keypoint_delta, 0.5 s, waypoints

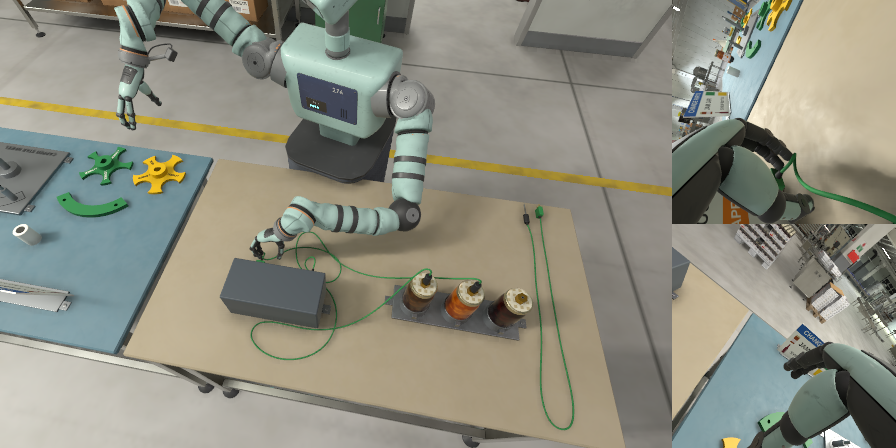R -478 599 718, 0 100 0, -43 0 -90, 81, tips 13 -10 103, 18 89 104, 3 90 105. L -176 875 464, -5 96 -28, 99 0 -17, 39, tips 13 -13 104, 18 -65 105, 3 -65 106. Base. Camera 916, 1 84 54, 100 -1 0

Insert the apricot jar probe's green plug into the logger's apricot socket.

R500500501500500500500500500 L499501485494499498503499497t500500500i500500501m501500500 B500500500
